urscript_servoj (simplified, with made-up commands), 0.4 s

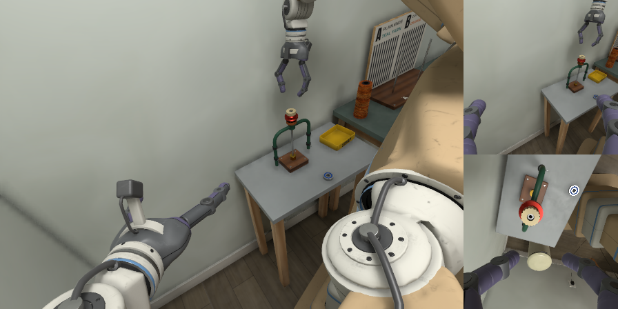R joints 124 26 -116 82 -71 40 -28, 444 -204 355, -3 25 -97, -100 6 5, 50, tips 0 -33 146, 0 33 146. L joints 69 123 -57 136 -17 37 -172, 309 331 479, 60 -69 -40, -75 -66 1, 126, tips 0 75 146, 0 -74 147. Torso joints 517. Base. Camera 29 421 779, 59 -46 -66, -73 -66 -19
right: servoj([2.1587, 0.4556, -2.0260, 1.4350, -1.2389, 0.6955, -0.4844])
right: rq_move(155)
right: set_thumb([0.000, -0.033, 0.146])
right: set_index([0.000, 0.033, 0.146])
left: servoj([1.2108, 2.1490, -0.9871, 2.3784, -0.3012, 0.6390, -3.0095])
left: rq_move(0)
left: set_thumb([0.000, 0.075, 0.146])
left: set_index([0.000, -0.074, 0.147])
set_torso([0.517])
set_base([0.000, 0.000, 0.0000])

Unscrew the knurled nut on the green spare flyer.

right: servoj([2.1304, 0.3537, -2.0867, 1.3969, -1.2618, 0.6258, 0.0190])
right: set_thumb([0.000, -0.033, 0.145])
left: servoj([1.2110, 2.1489, -0.9859, 2.3786, -0.3015, 0.6394, -3.0085])
